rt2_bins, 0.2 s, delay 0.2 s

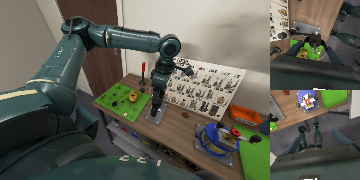R 317 -154 317, 0 0 -100, 0 -100 0, 110. L 416 155 190, 1 0 -100, -99 -11 -1, 85. Base. Head 37 40. Camera 97 51 483, 61 46 -64, 60 -80 0

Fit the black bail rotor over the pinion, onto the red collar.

0 128 128 128 128 128 128 0 128 128 128 128 128 128 28 128 128 128 128 128
